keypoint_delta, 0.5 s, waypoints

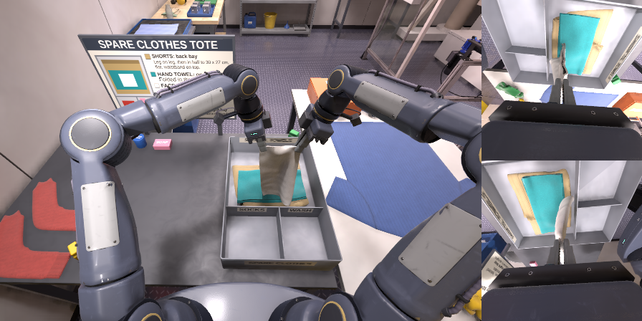R 177 463 460, -31 95 0, -1 0 -100, 7. L 67 462 461, 31 95 0, 1 0 100, 4. Base. Head 0 49. Camera 784, 0 75 66, 100 0 0

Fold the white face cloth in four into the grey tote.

R501520521500501486500499495 L499520522501502484501500493 B500500500 E500499
